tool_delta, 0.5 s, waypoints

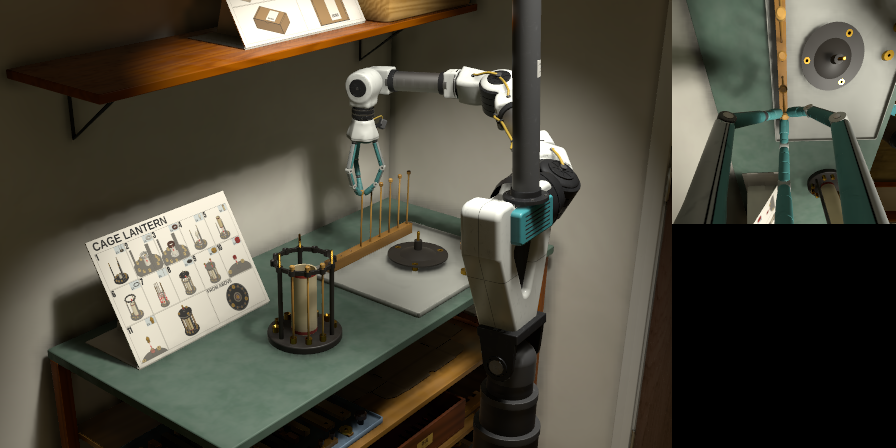R 68 909 2414, -1 100 0, 30 0 -95, 7, tips 0 -9 198, 10 5 199, -8 5 199. Base. Camera 1108, 0 38 92, 100 0 0

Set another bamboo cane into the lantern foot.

R500532450500500500493t500511496i484491493m516491493 B500500500
